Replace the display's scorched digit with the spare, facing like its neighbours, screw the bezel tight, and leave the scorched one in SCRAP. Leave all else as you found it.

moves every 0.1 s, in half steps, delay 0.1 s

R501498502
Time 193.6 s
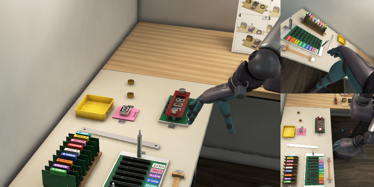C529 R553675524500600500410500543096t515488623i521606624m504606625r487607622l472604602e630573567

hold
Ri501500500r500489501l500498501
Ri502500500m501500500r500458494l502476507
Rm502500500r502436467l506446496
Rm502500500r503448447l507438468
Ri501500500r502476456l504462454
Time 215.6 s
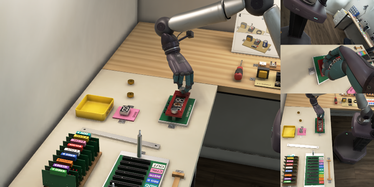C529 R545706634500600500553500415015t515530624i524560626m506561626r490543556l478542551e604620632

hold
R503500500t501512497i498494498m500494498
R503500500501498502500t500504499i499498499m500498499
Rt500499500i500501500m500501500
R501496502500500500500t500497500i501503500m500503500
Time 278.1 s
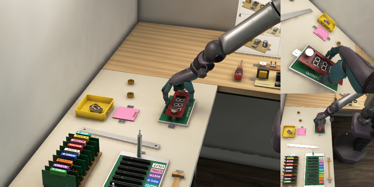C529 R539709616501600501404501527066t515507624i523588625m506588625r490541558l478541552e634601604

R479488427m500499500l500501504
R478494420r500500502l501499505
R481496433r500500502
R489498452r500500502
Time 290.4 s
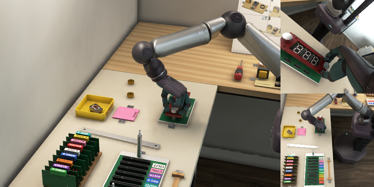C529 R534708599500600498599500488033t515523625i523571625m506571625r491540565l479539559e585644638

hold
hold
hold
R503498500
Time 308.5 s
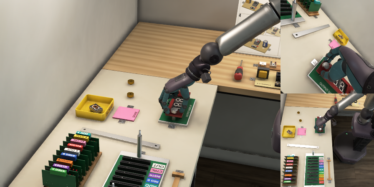C529 R534708599500600500400500501033t515522625i524571626m507570625r490541566l479539559e632601604

hold
Rt500506500i500494500m500495500
hold
Rt500506500i500494500m499495500
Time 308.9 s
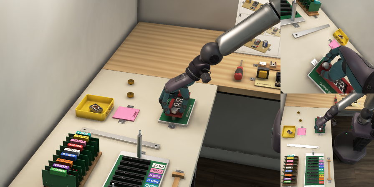C529 R534708599500600500400500501028t515525625i524568626m507568625r490541566l479539559e632601604

R501498502500502500500t500505500i500494500m499495500
Rt500505500i500494500m500495500
R501498502500504500500t500500499i500494500m500495500
R503500500500506500500t500503499i500498499m500499499
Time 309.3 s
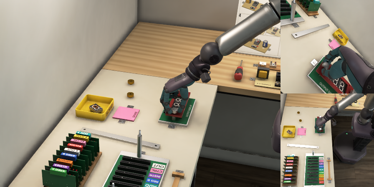C529 R534708599500600500400500502018t515529625i524562626m506563626r490541566l479539559e632601604

R503500500500512500500t501510497i499496498m500497498r500500499l500500499
R504500499500526500500t501517495i498494497m500495497r500500497l500500497
R503500500500544500500t502520494i498491497m500492497l501500497
R503500500500560500500t503518495r500500497
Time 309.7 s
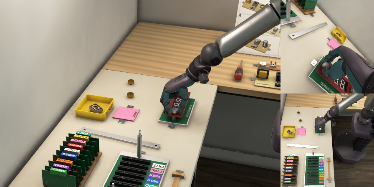C529 R534708599501600500401501512016t514530624i524561625m506562625r490541564l478539558e632601601

R501498502501570502500r500500497l501501498
R503498503501578502500t506517495l501500498
R503498503501592502500t508517495m499491496r500500497l500500498
R502498506500608500500t509517495m499490496l500500498
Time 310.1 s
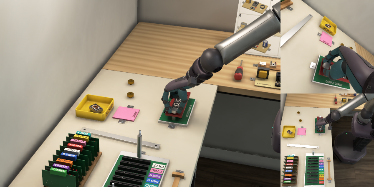C529 R534708598500600500413500550015t510531624i524560625m507563625r490541561l479540555e631603590

R503498503502618499500t510517495r500501497l500500498
R501498502502618499500
R500498497501586502500t511518495m499494498r500501497l500501498
R500498497501548502500
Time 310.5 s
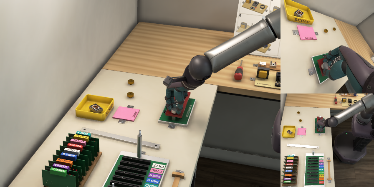C529 R535708599501600500462500593013t509531624i524561625m506559624r490541558l479540553e624608577

Rt514518495i498491497m500497499r500501498
hold
Rt515517494i497489496r500501499l500501499
R497500500497500500500
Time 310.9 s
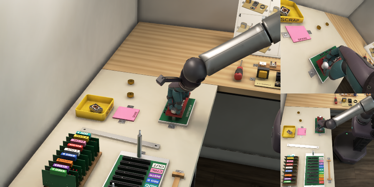C529 R535708599500600501475499597013t510532624i525561625m506559624r490542556l478541551e621610573

hold
hold
hold
R496498498t508510498i499494498m500498499
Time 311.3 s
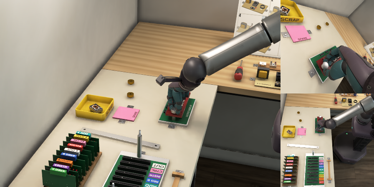C529 R535708599500600501475499597013t510532624i524562625m506559624r490543556l478542551e620610573

R496496498498498501500t500501500i500499500m500499500
R496484498498490501500t500498500i500502500m500502500
R498472501498482501500t500496500i500504500m500504500
R503462510497468500500t502492500i500509500m500510500r500499502l500499501
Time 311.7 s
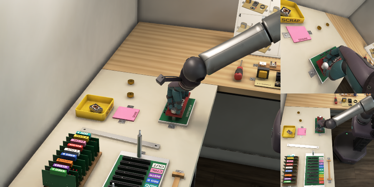C529 R534707599500600501473499596018t509529624i524563626m506561625r490543556l478542551e621610574

R509464526497456500500t504493500i500507500m500510500r500499504l500499504
R518474560500448500500t504495500m500507501l501498506
R527484592500446500500r500499506l500499504
R536492616500446500500l500500502
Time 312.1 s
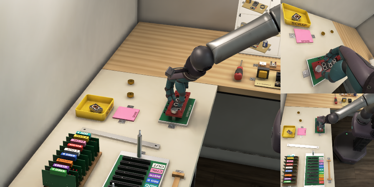C529 R536701605500600500449500586033t513522624i524571626m506571625r490541560l478540555e628605581

R539496626498446501500t501500500r500500504l500500502
R539500623498446501500r500500502
R535504611498446501500r500500502
R526514582501446502500l501500502
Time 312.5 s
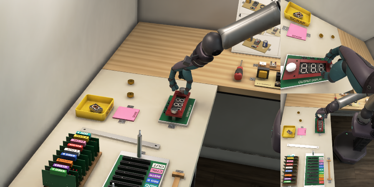C529 R542701625501600499425501566033t514522624i524571626m506571625r490541564l478540558e636601594

R516522554501446502500
R509530526501446502500r500500501
R503528513501448502500l500499501
R502520506501462502500
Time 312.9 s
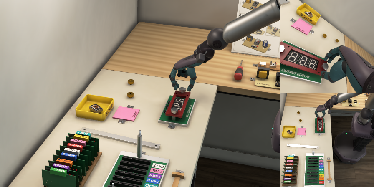C529 R544705634501600499408501539033t515522624i524571626m506571625r490541566l479540559e638600602

R503510503
R503502500501492502500
hold
hold
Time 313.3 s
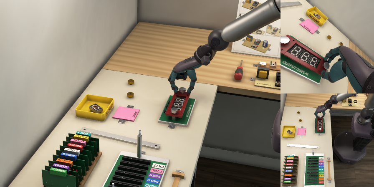C529 R544707634500600500404500527033t515522624i524571626m506571625r490541566l479539560e637600606

hold
R516494497
R529490497
R536490506
R536494522
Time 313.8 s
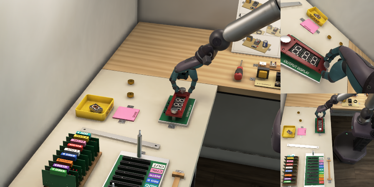C529 R546707634500600500404500527033t515522624i524571626m506571625r490541566l479539560e639600606

R534498529
R533502527i498492499
R531502513i497487498
R523504497i498485498
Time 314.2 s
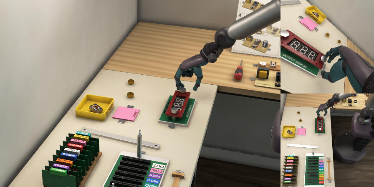C529 R551706638500600500404500527039t515522624i525581626m506571625r490541566l479539560e642600606

R513502479i499487498
R503502469
R491502458
R482502453i501503501
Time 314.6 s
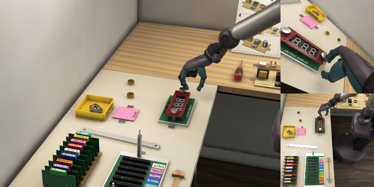C529 R554706637500600500404500528029t515522624i522563624m506571625r490541566l479539560e645599605

R474502456i502507502
R470502457i502510503
R465500461i502512502m502508502
R466504474i501509501m502515505
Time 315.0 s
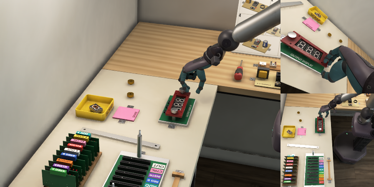C529 R552706631499600500404499529024t515522624i523564624m504559621r490541566l479539560e644599604

R476506499i500503500m503519506
R487504519m503520507
R500504534i500499500m502520506
R510500541i500499500
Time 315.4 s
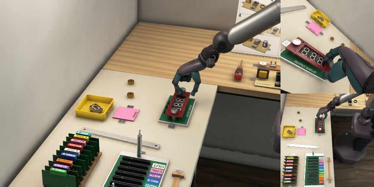C529 R547706628500600500404500527035t515522624i524572625m508573626r490541566l479539560e641600604

R519498542m499497499
R526498541m498491498
R531500537
R533502530i497492499m499494499
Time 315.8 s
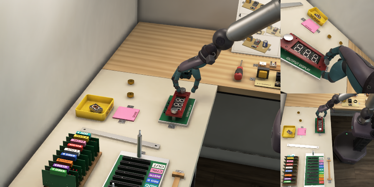C529 R548706634500600500404500527040t515522624i526577626m507576626r490541566l479539560e641600606

R531504513i497488499
R525504495i498485499m500499500
R515502480i499487498
R503502469i500492498
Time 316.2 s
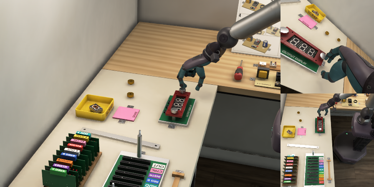C529 R553706638500600500404500527034t515522624i523572626m506571625r490541566l479539560e644599606

R491502458i501497499
R482502453i502502501
R476500455i502507502
R469500456i502510502
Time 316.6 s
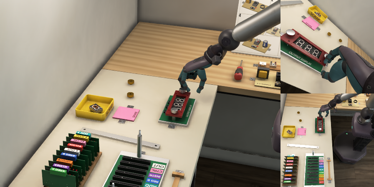C529 R553706634500600500404500528027t515522624i522559623m505569625r490541566l479539560e645599605

R464500460i502513503
R463502471i502512502m503513504
R476506496i500504501m503518506
R487504516i499500500m503521507
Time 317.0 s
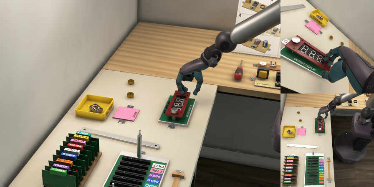C529 R549706628500600500404499528027t515522624i524571625m506558620r490541566l479539560e643600604

R498504533m502521507
R508504545m501518505
R518502544i500499500m500506501
R525500539m498495499
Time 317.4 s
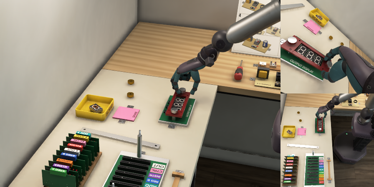C529 R547706632500600500404500527038t515522624i523571625m508580628r490541566l479539560e640600606

R531500537m498490498
R534502529i498492499m498490498
R531502513i498488498
R525502495i498486498
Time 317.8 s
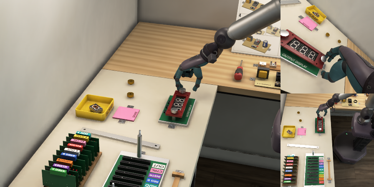C529 R551706638500600500404500527039t515522624i525580626m507573626r490541566l479539560e642600607

R513502479i499489498
R502502467
R491502458i501498500
R482502453i502503501
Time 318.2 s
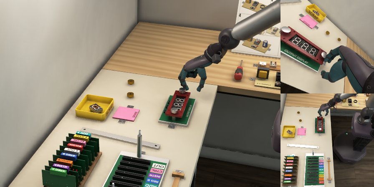C529 R554707637500600500404500528030t515522624i522563623m506571626r490541566l479539560e644599606

R476502455i502508502
R469500456i502511503
R464500460i503513503
R462502469i502514503m504512504
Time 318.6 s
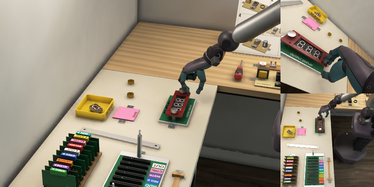C529 R552707632500600500404500529023t515522624i523561623m503561622r490541566l479539560e644599605

R474506493i500505501m502518506
R486504514i499500500m503521507
R498504533m502522506
R506506545i500498499m502522506
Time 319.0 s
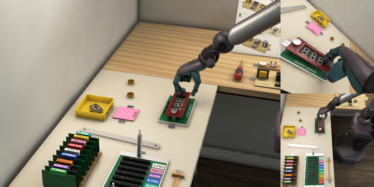C529 R547706627500600500404499527030t515522624i524573626m507562621r490541566l479539560e641600605

R496506539
R482502522i500499500m499498500
R480502511m498490498
Rm498489498
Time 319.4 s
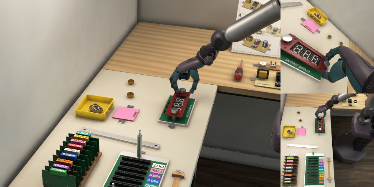C529 R546707634500600500404500527039t515522624i524571625m509582627r490541566l479539560e639600607

hold
hold
hold
R516494497m500499500
